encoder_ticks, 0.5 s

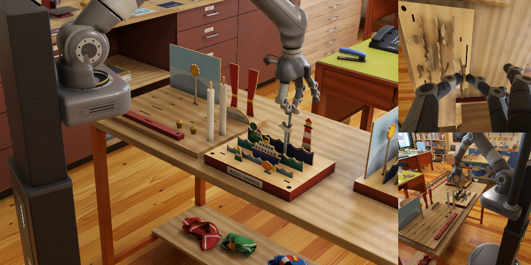R joints 5 44 -13 90 5 50 -57, 681 -141 198, 11 3 -99, 95 28 11, 6, tips 0 -17 175, 30 94 176, 0 12 178, -30 95 176. Torso joints 873. Base. Camera -412 -1423 917, 45 77 -44, 86 -50 0
2101,2551,1895,3067,2110,2615,1405,6,0,-17,175,30,94,176,0,12,178,-30,95,176,873,0,0,2048

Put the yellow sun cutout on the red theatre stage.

2101,2548,1894,3068,2109,2618,1404,12,0,-18,176,30,120,161,0,17,178,-30,119,161,873,0,0,2048
